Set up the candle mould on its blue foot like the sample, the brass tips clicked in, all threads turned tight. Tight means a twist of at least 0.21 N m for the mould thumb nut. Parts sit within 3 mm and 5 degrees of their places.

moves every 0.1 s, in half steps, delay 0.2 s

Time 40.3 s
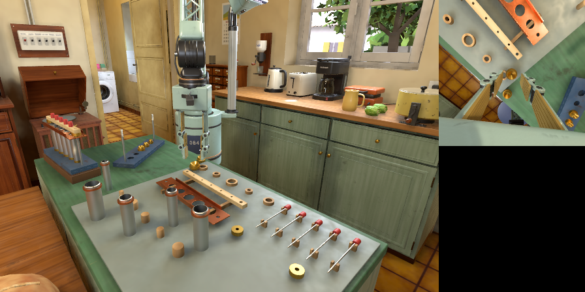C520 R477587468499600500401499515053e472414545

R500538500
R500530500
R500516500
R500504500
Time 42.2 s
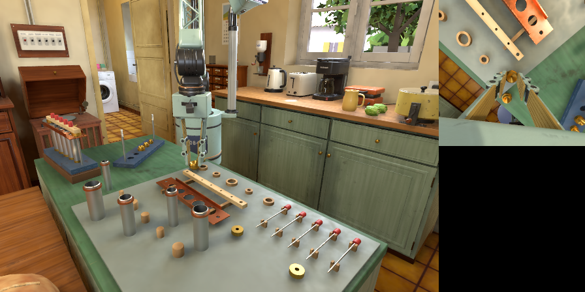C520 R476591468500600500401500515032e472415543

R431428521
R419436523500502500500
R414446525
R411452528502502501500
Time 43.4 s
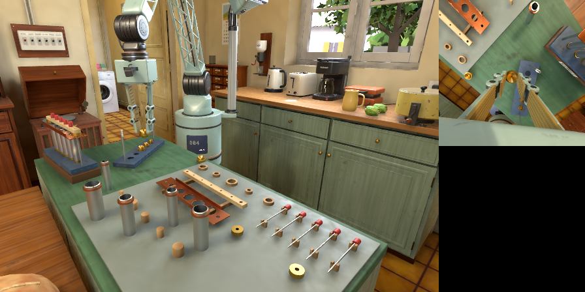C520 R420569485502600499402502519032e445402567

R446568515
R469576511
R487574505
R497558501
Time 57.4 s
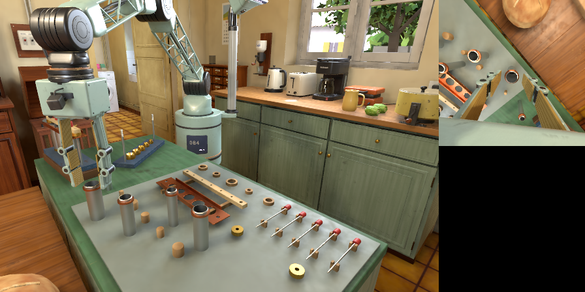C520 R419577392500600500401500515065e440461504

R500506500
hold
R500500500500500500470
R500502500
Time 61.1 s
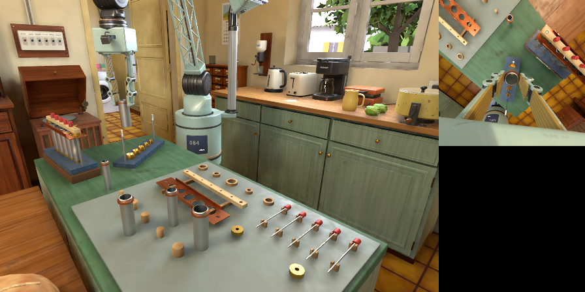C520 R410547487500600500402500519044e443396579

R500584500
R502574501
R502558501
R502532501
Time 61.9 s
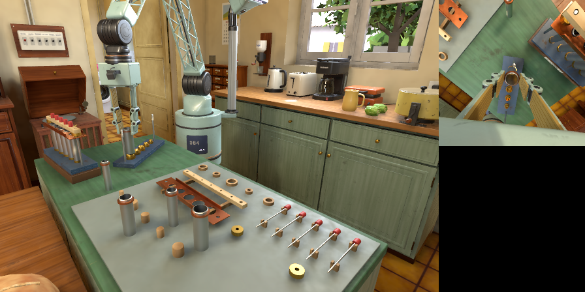C520 R410569488500600500402500519044e439403568

R498514499502500501500
R498520499
R500518500
R500510500
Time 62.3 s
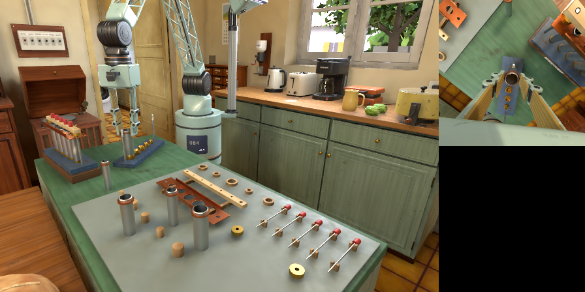C520 R410572487500600501402500519044e438404565

hold
hold
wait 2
R499498502500500500515
hold
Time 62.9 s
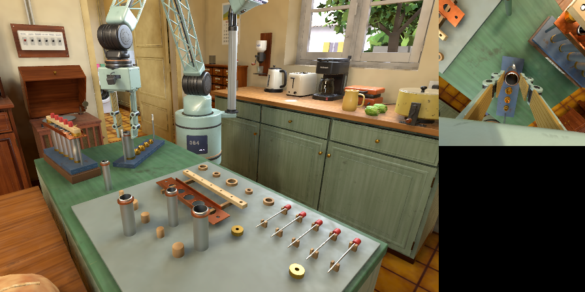C520 R410573487500600500402500519044e438404565

hold
R500500500
hold
hold
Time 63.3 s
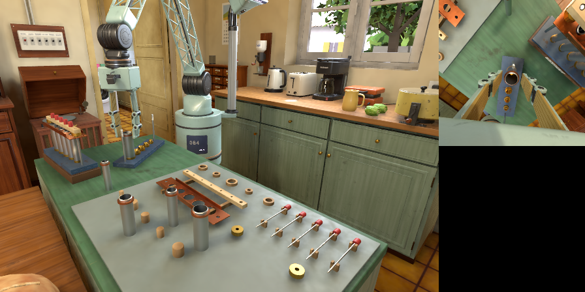C520 R410573488500600500402500519060e438404565

hold
hold
R500478500
R500454500
R500428500
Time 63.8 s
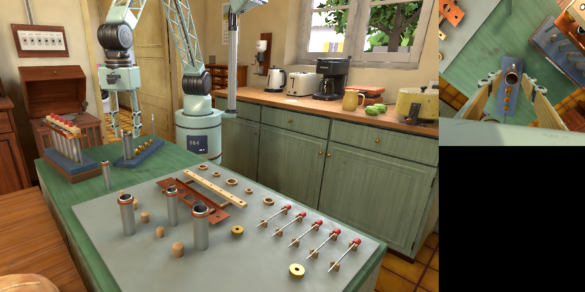C520 R410572488500600501402500519060e438404566

R501416498
R500410500
R500412500
R500430500
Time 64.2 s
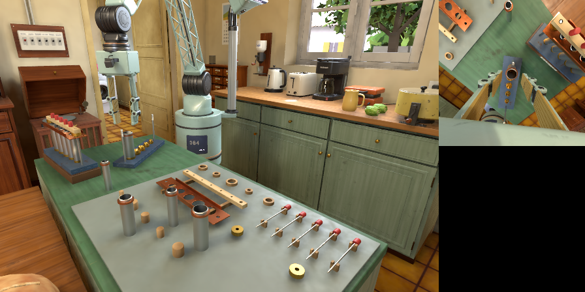C520 R410555488500600500402500519060e442398576

R500448500
R500474500
hold
hold
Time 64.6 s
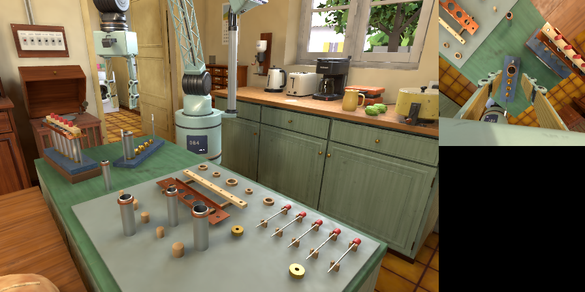C520 R410543488500600500402500519060e444395581

hold
B501501501
B505504508
B512511522
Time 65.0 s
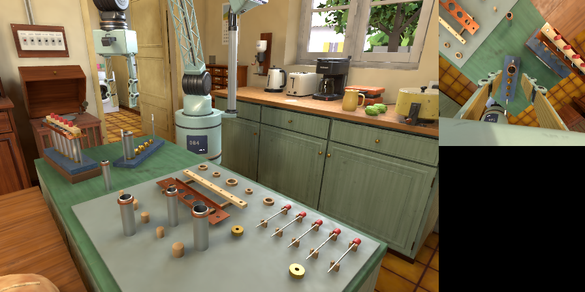C520 R411543487500600500402500519060e444396581

R501500498 B521519538
B531526552
B539530563
B544531570
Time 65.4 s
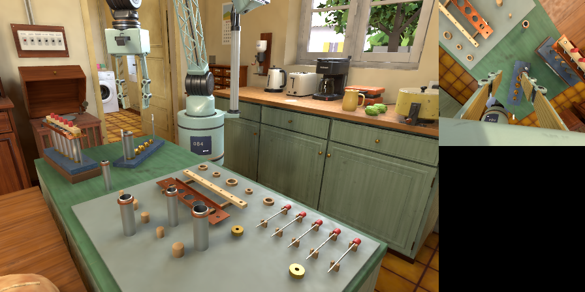C520 R439543472500600500400500507060e458396572

B547530573
B547528572
B545524567
B540517557
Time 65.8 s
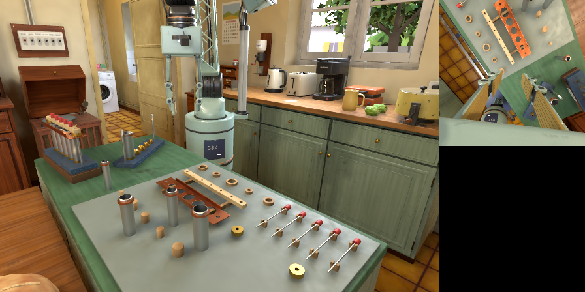C520 R485543453499600501401499488060e489396552

B532512545
B521508530
B510503515
hold
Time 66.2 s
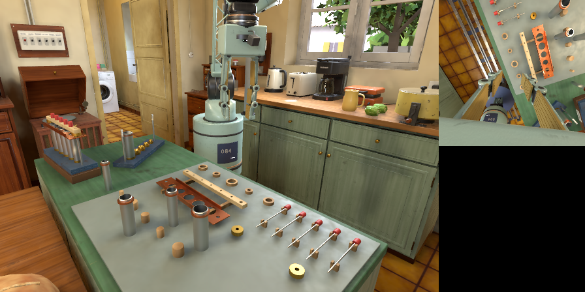C520 R519543443498600501403498474060e509396541

hold
hold
hold
hold
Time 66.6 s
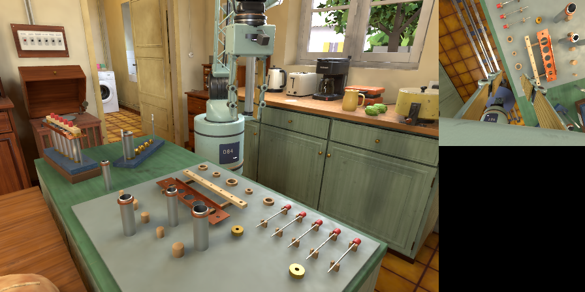C520 R520543442499600500403499474060e509396541

R490508472500504500500
R478518443500508500500
R468530415500512500500
R464532405500516500500
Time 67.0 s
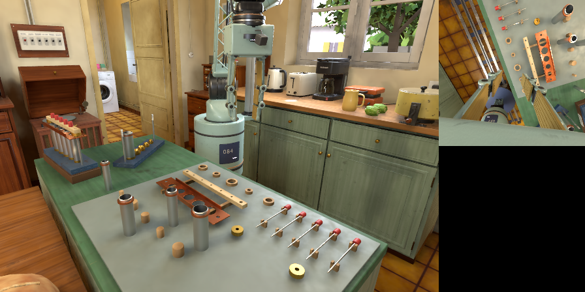C520 R518545437500600500403500477060e509398536

R461536395498516499500
R461536395497516501500
R460534397497516503500
R461534395495516502500
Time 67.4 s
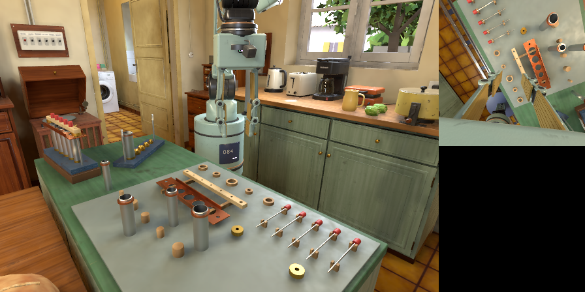C520 R510552416500600502401501488060e506409516

R459536394496516500500
R458534396496516500500
R461536395495516502500
R461534395495516502500
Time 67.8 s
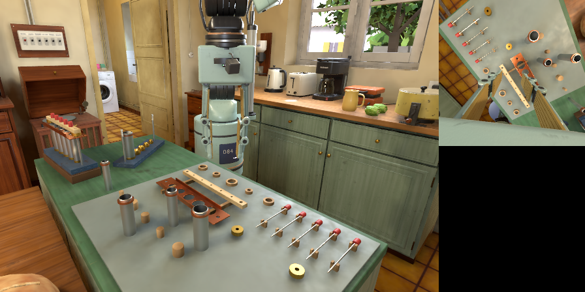C520 R501559394500600503400500499060e502422498

R461536395495516502500
R462536398494514500500
R471540419494512500500
R479538446495508502500
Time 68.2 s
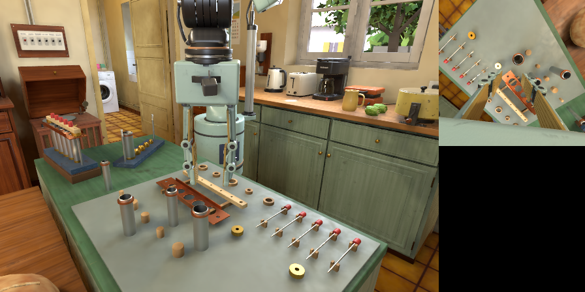C520 R493566372500600503401500511060e497440481

R492524473495504502500
hold
R500498500
hold
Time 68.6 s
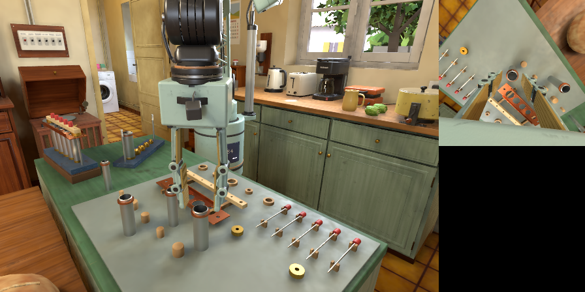C520 R490572365500600502401500515060e496447475

hold
hold
R499498502
hold
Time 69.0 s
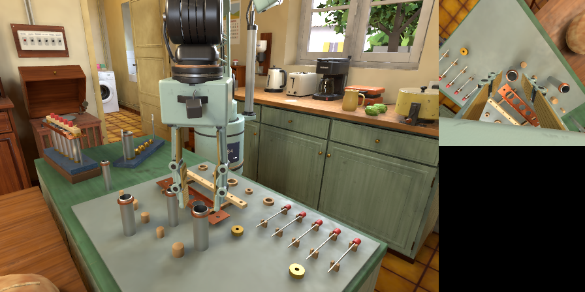C520 R491572365500600500401500514060e496446476

hold
hold
R500516500
R499530497
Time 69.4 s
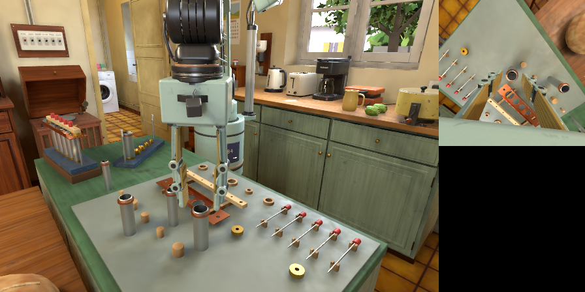C520 R490571365500600500401500514060e496446476

R499536497
R500528500
R500516500
R500508500
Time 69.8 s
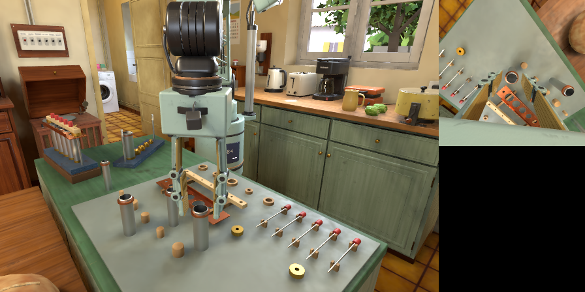C520 R490578365500600500401500514060e496449474

hold
R500500500500500500472
hold
hold
hold
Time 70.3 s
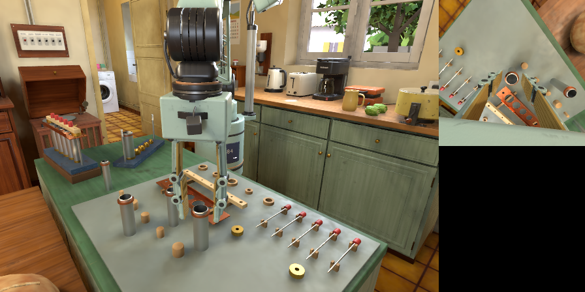C520 R490579365500600500401500514052e496449474

hold
hold
hold
R500500500500500500490
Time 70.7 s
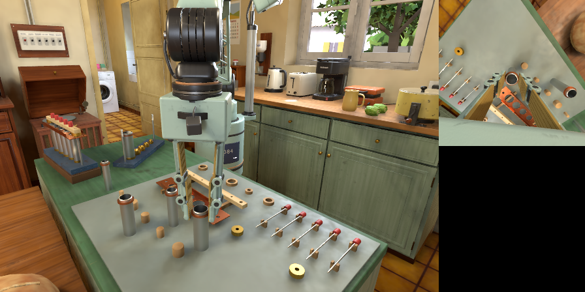C520 R490579365500600500401500514039e496449474

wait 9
R500472500
R499440502
R491408516
R480400533
R463408563
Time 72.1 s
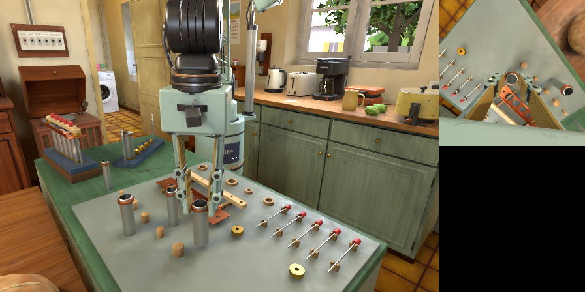C520 R490568366500600500401500514039e496444477

R450424585500502500500
R442438599
R439440605
R438446602
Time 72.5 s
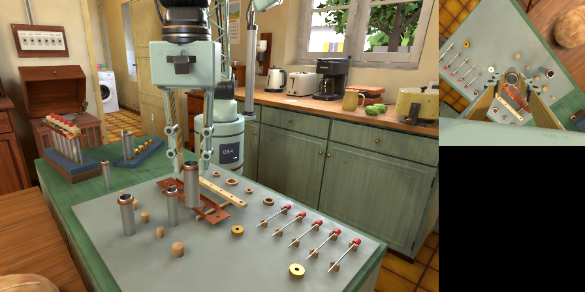C520 R482553380500600498401500515039e491426495

R438450602506502500500
R437454606
R438458608
R437466610
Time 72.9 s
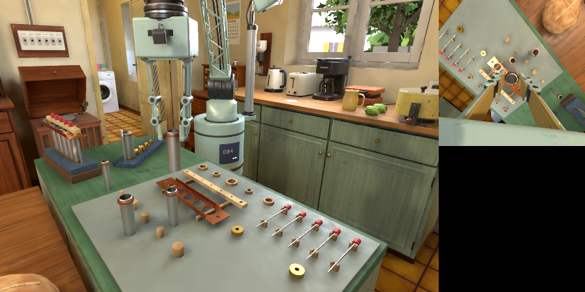C520 R469542402500600498401501516039e486411514

R434470611
R433476611506502502500
R433480611
R433488611
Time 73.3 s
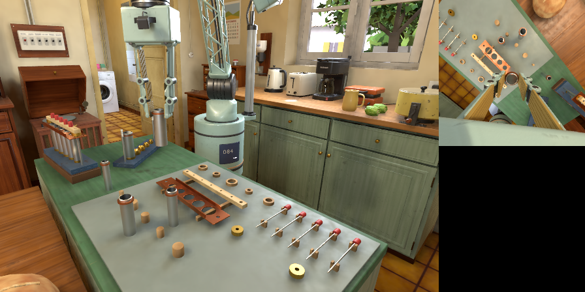C520 R456535425500600498401501516039e482401533

R434492611
R434500613506502500500
R431504614
R431512610
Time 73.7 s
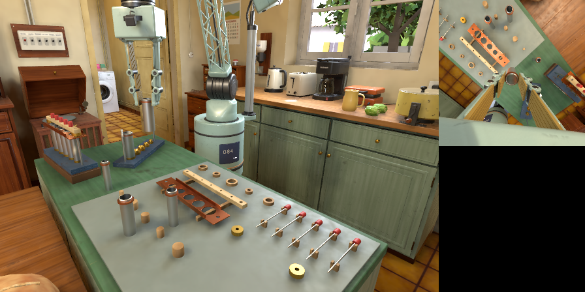C520 R442533448500600498401501517039e480394550

R434516611
R435522610505502504500
R434528611
R434532607
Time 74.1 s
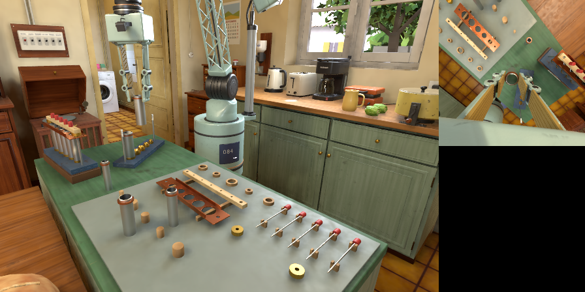C520 R428535472501600499402501518039e477390563

R439532600
R453530576
R469528550
R484520524506502502500
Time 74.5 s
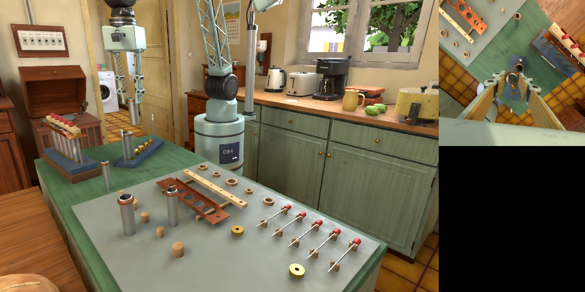C520 R415542494501600498402501518039e474389570

hold
R500500500
hold
R498504499
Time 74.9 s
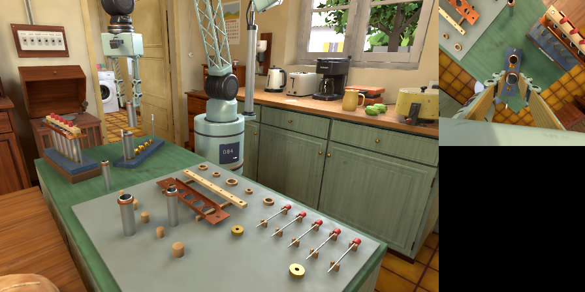C520 R413545499500600501402500519039e473389570

R497526501
R498552504
R499578502
R500590500497500501500
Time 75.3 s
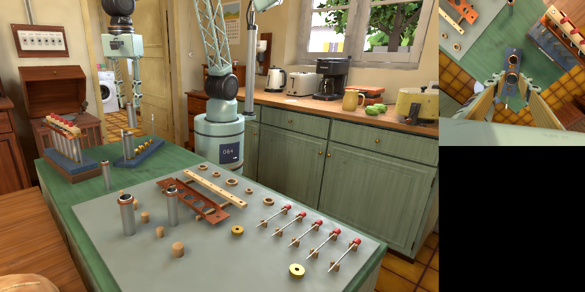C520 R412549499500600501402500519039e470390567

R500584500
R501562503
R500532500
hold
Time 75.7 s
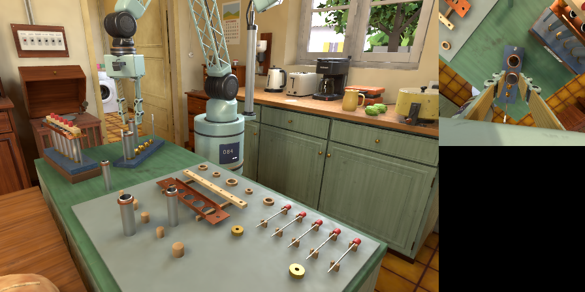C520 R412567499500600500402500519039e463394558

hold
hold
R502508501
R503516499
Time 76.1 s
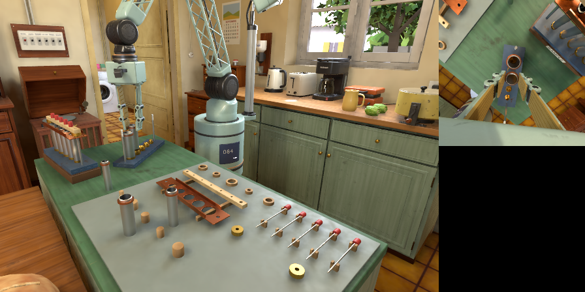C520 R412569499500600500402500519039e462395557

R501520498
R500518500
R500512500
hold
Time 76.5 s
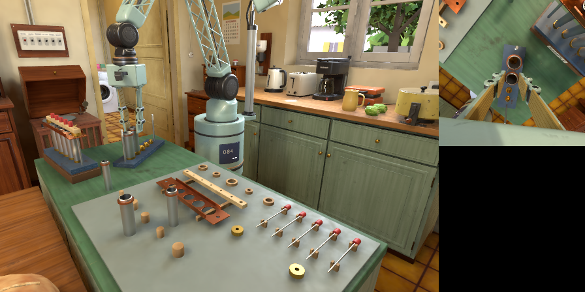C520 R413573499500600500402500519039e460396555

R500500500502500501500
hold
hold
hold
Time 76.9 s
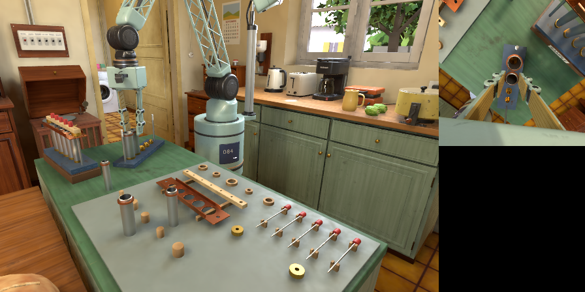C520 R413574499500600501402500519039e460396554

R499500502500500500516
hold
hold
hold
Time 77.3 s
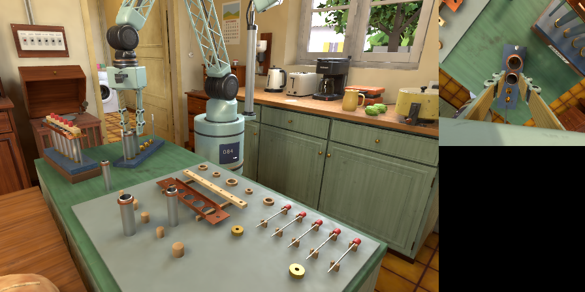C520 R413574499500600500402500519041e460396554

hold
hold
R500472500
R501442492
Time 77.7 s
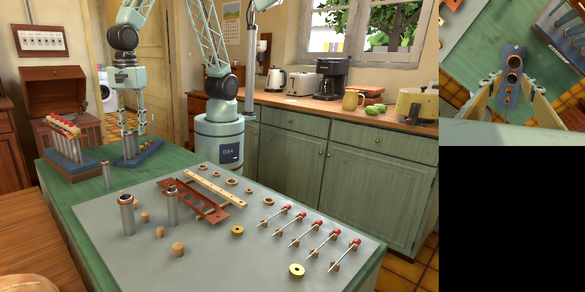C520 R413574499500600501402500519055e460396554

R512430460
R522444420501498498500
R530458391
R535466378
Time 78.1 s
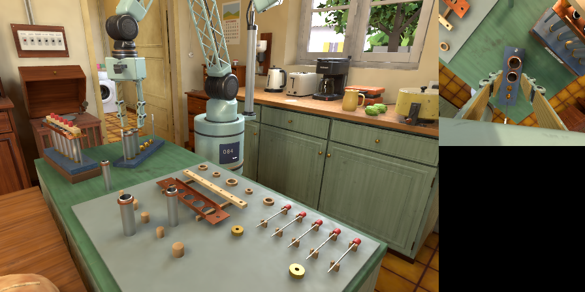C520 R414562493499600500402499519055e466394557

R536476370498498499500
R536482370
R537488368
R540494367
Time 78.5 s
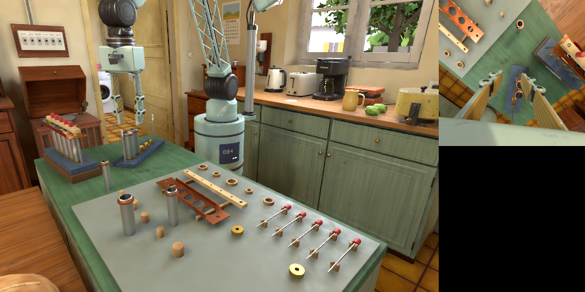C520 R421555468499600502402499518055e468398544

R538500366496498498500
R537504368
R537512368494498498500
R539518369
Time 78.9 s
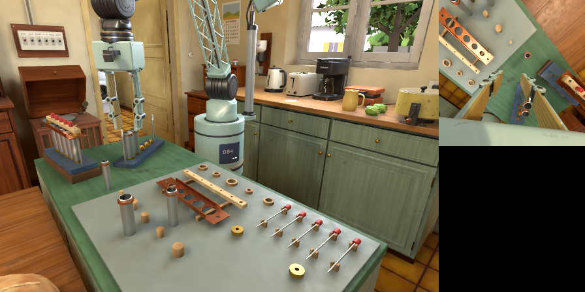C520 R428554441499600503401498517055e469406527

R537524368
R536530370
R536536372494498500500
R536542372
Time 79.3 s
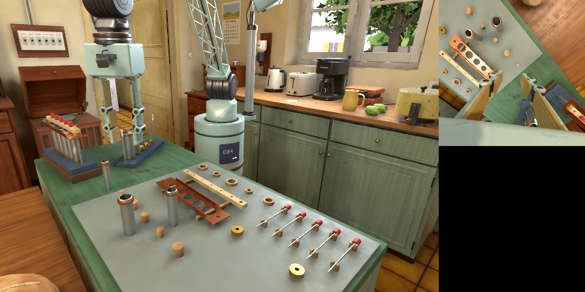C520 R436557413499600502401499517055e470419507

R536544376494498500500
R533546384
R525546413
R517544444496498500500
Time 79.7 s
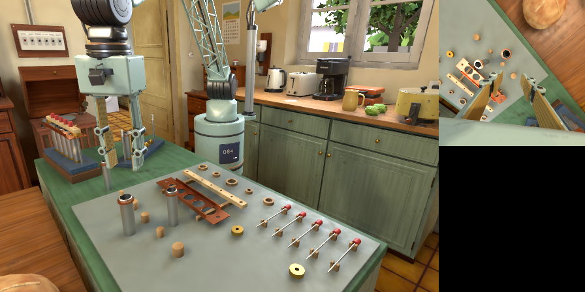C520 R443565387500600502401499515055e472436488

R507528473
hold
R500500500
hold
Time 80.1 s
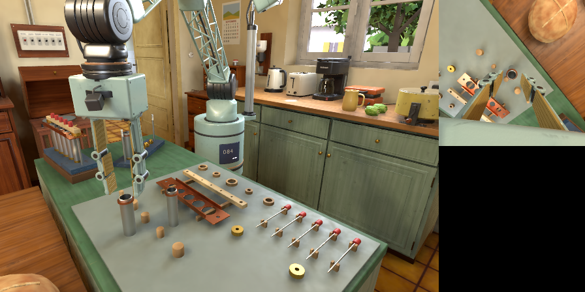C520 R446572377499600502401499514055e472443482

hold
R500500500498500499500
R501508498
R501522498
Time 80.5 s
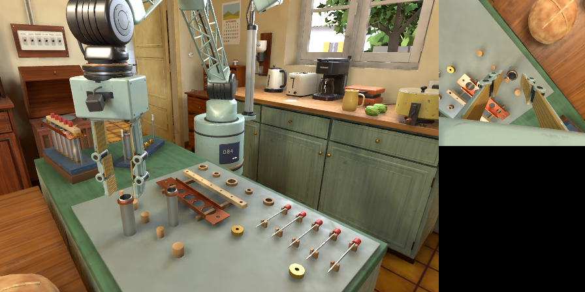C520 R446572377500600500401500514055e472442483

R501532498
R500532500
R500524500
hold
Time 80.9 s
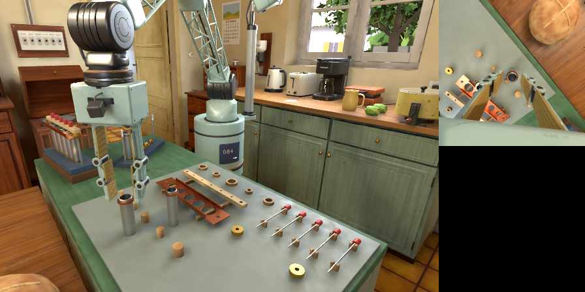C520 R446577377500600500401500514055e472444481

hold
hold
R500500500500500500472
hold
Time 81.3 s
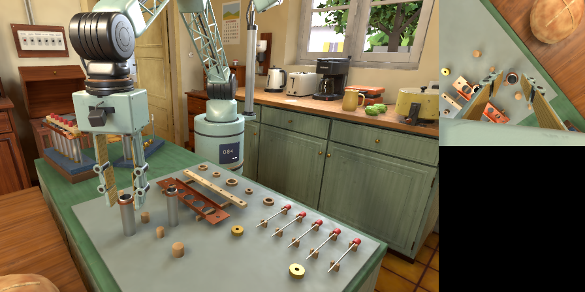C520 R446578377500600500401500514055e472444481

hold
hold
hold
hold
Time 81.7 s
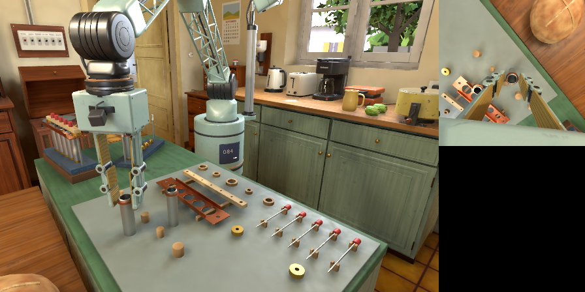C520 R446579377500600500401500514037e472444481

hold
hold
R500472500
R498442506
R492426536
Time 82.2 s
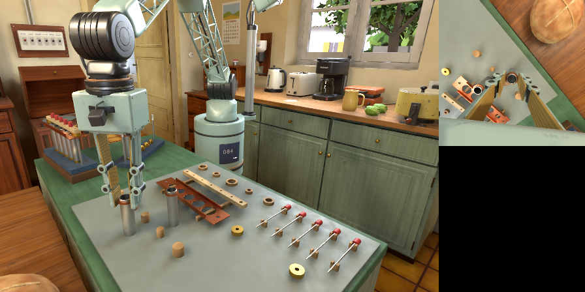C520 R446577377500600500401500514036e472444481

R484436569500502500500
R478448595
R474456606
R472464610
